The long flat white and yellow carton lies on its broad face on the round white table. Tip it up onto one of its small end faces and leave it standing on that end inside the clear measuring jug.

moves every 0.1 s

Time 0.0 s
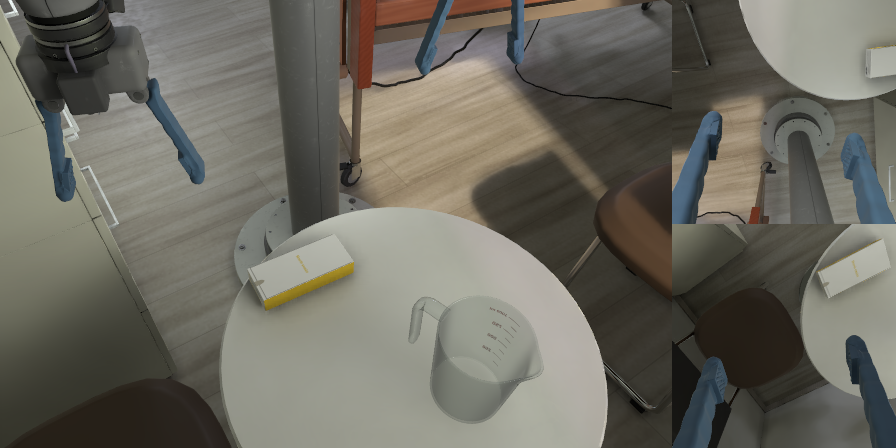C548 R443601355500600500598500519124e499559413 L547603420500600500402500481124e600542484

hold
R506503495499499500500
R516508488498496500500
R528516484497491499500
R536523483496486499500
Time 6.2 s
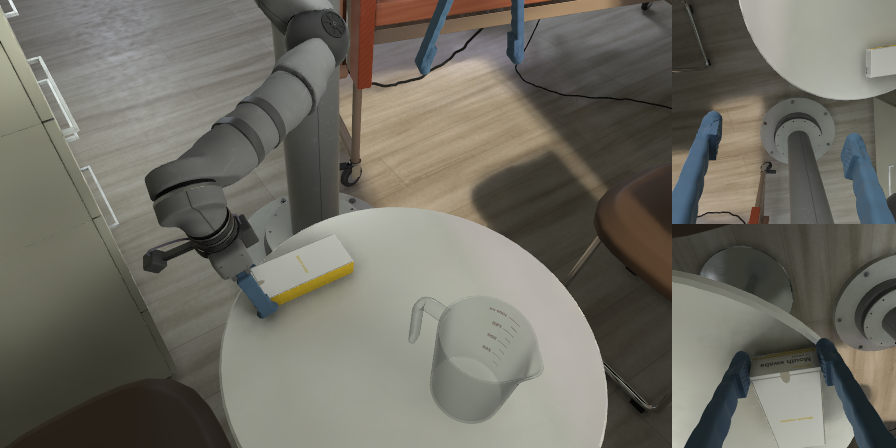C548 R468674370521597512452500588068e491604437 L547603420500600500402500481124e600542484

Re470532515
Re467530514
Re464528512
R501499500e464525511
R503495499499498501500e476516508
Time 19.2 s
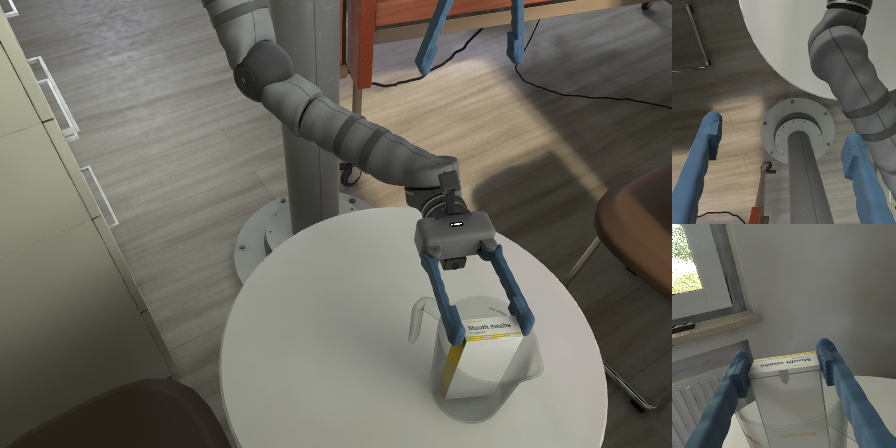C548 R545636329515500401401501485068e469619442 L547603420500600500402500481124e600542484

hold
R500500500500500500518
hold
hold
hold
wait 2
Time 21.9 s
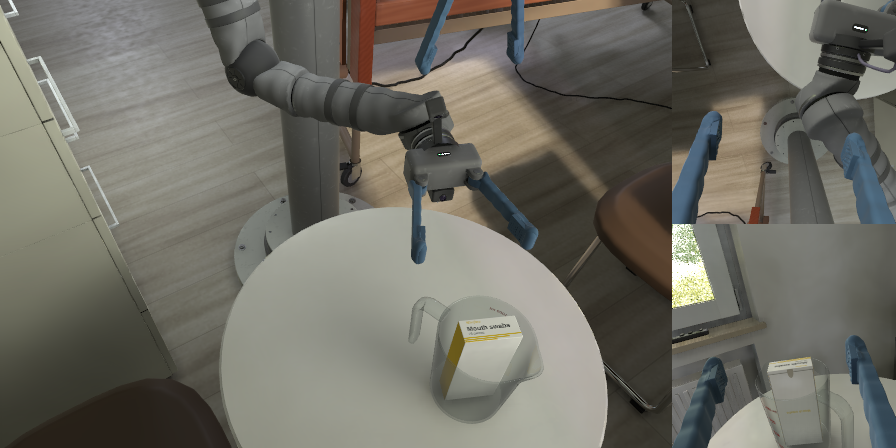C548 R542623350515500401401501485123e462628459 L547603420500600500402500481124e600542484

done
